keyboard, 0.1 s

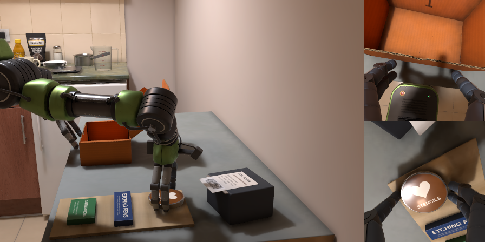R -36 418 842, 0 100 0, -21 0 -98, 86, tips 0 -52 146, 12 51 147, -12 51 147. L -342 390 1180, 49 87 7, 22 -4 -97, 100, tips 0 59 145, 12 -58 146, -12 -58 147. Base. Camera 444, 0 27 96, 100 0 0

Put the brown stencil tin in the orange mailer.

R> x6 thumb 0 -3 0 index 0 -2 0 middle 0 -3 0
